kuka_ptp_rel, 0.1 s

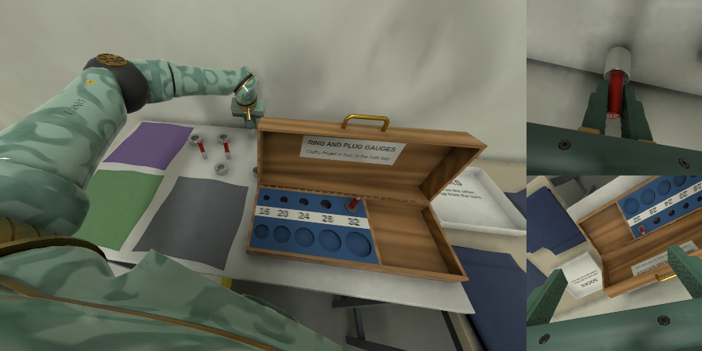R joints 169 42 -102 101 -93 144 -172, 296 -199 500, 12 1 -99, 0 100 1, 110. L joints 101 35 -111 67 -120 68 -142, 680 306 61, 40 12 -91, -28 96 1, 15. Torso joints 310. Base. Head 23 52. Camera 147 29 479, 57 24 -78, 39 -92 0

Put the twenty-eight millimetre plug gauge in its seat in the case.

L: PTP_REL {A1 1.99, A2 0.81, A3 -0.18, A4 1.80, A5 0.13, A6 1.72, A7 -0.35}
L: GRIP(0.0)
